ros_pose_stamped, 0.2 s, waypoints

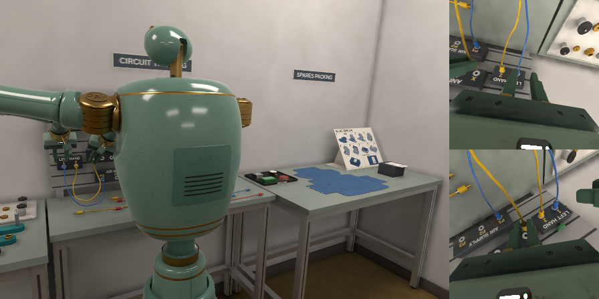R 512 196 184, 53 34 -78, -1 92 40, 12. L 486 320 208, 51 0 -86, 1 100 0, 26. Base. Camera -887 381 523, 84 -51 -20, -51 -86 5
right_pose: {position: {x: 0.5117, y: 0.1958, z: 0.1836}, orientation: {x: 0.052, y: 0.941, z: 0.196, w: 0.270}}
right_gripper: {position: 0.0117}
left_pose: {position: {x: 0.4864, y: 0.3204, z: 0.2075}, orientation: {x: 0.007, y: 0.965, z: 0.000, w: 0.263}}
left_gripper: {position: 0.0259}
base: {forward: 0.0000, left: 0.0000, turn_left: 0.000}

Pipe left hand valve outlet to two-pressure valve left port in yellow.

right_pose: {position: {x: 0.5116, y: 0.1958, z: 0.1836}, orientation: {x: 0.053, y: 0.941, z: 0.196, w: 0.269}}
right_gripper: {position: 0.0000}
left_pose: {position: {x: 0.4864, y: 0.3203, z: 0.2075}, orientation: {x: 0.007, y: 0.965, z: 0.000, w: 0.263}}
base: {forward: 0.0002, left: -0.0001, turn_left: 0.000}
